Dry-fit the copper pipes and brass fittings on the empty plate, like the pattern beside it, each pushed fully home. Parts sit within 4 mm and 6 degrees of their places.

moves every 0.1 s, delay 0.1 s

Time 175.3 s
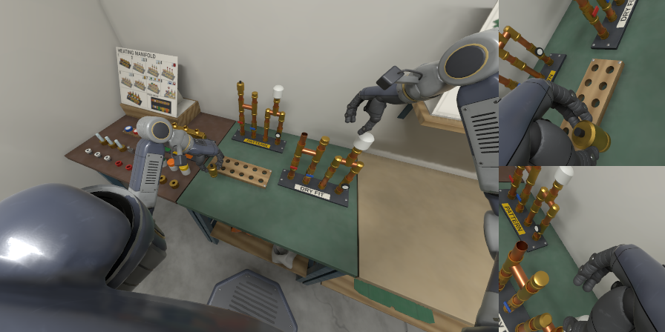C551 R582571343499600502484498599038t515521624i524574625m507574626r490540566l478539560e618569264 L472615345499600500413499451026t515474624i524433625m506433625r490459557l479460552e422617288 E522551

R544500466499500499500e519507466 L550456508500501499500
R543508466 L550456509500502499500t502481494r500498499l500499499
R542517467 L550456509
R538523471499500500500 L550458509500502500500
R531525476 L552460509
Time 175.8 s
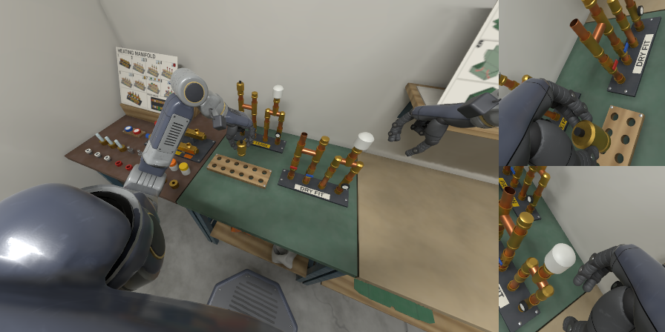C551 R605577326500600501484499599038t515521624i524574625m507574626r490540566l478540560e625578245 L500591351499600500411499454026t515474624i524433625m506432625r490457556l478458551e430596318 E522551

R523522482 L554465509501502499500e537461533
R514516488 L556472510501502499500e539465525
R508509492 L556480510500502499500e541471518
L556489511500502499500
L552497510501502500500
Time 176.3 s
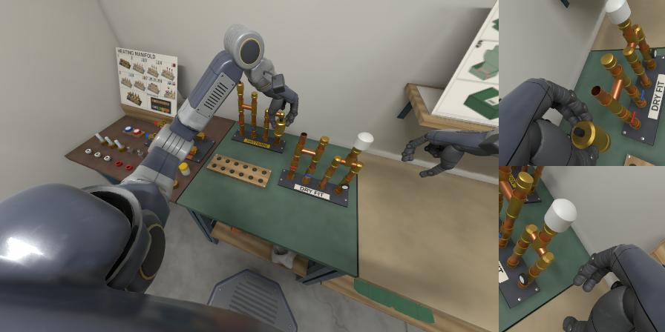C551 R613585320500600501484499599038t515521624i524574625m507574626r490540566l478540560e625585237 L532578358500600499410499457026t515474624i524433626m506432625r490457556l478458551e453577331 E522551

L543500508
L532501506501501499500
L520501505
R498499499 L510500503
L503500501
